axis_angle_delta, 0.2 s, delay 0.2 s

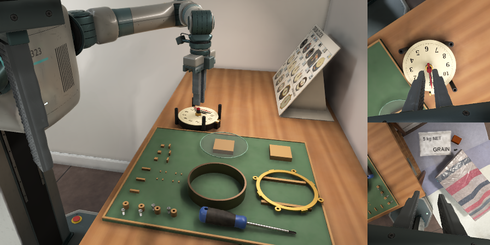R 429 -490 347, 0 1 -100, -57 -82 -1, 40. L 480 253 88, 0 0 -100, 37 93 0, 17. Base. Camera 626 -665 508, -19 86 -48, 98 21 0

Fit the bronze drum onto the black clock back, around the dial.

right position: 0.0 0.0 0.0
left position: 3.4 -9.0 3.0; rotation: 0.00 0.02 1.00 6.4
base: 0.0 0.0 0.0
